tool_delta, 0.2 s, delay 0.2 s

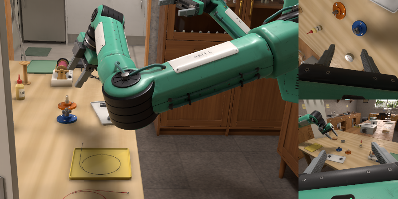R 94 207 1538, -79 7 -60, -61 -17 78, 110. L -202 366 1137, -48 84 25, 42 47 -78, 64. Camera 1285, 2 36 93, 100 -5 0

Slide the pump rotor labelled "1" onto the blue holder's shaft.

done
